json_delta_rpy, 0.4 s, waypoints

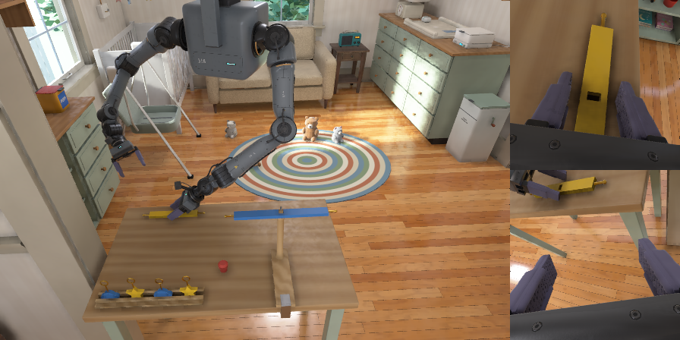R 379 -324 104, 41 69 -60, 68 -66 -30, 94. L 484 -57 20, 31 -71 -63, -92 -40 0, 52. Base. Camera 1269 653 937, -75 -32 -58, -37 93 -3

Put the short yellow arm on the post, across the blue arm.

{"right": {"position": {"x": 0.1, "y": 0.0, "z": 0.1}}, "left": {"position": {"x": -0.3, "y": 1.0, "z": -0.6}, "rotation": {"roll": -0.4, "pitch": -0.3, "yaw": 0.0}, "grip": 0.00}, "base": {"forward": -0.1, "left": 0.0, "turn_left": 0.0}}
